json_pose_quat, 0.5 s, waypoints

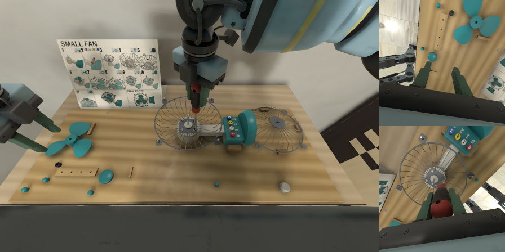R 478 -20 257, 1 0 -100, -66 -75 0, 33. L 369 352 227, -1 0 -100, 100 -1 -1, 46. Base. Head 0 55. Camera 201 0 516, 58 0 -82, 0 -100 0
{"right": {"position": [0.478, -0.020, 0.257], "rotation": [0.001, -0.935, 0.355, -0.004], "gripper": 0.033}, "left": {"position": [0.369, 0.352, 0.227], "rotation": [0.002, -0.709, -0.705, 0.001], "gripper": 0.046}, "base": [0.000, 0.000, 0.000], "head": [0.001, 0.954]}

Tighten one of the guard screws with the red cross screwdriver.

{"right": {"position": [0.476, -0.021, 0.253], "rotation": [-0.001, -0.582, 0.813, 0.000], "gripper": 0.000}, "left": {"position": [0.370, 0.353, 0.227], "rotation": [0.001, -0.709, -0.705, 0.005]}}
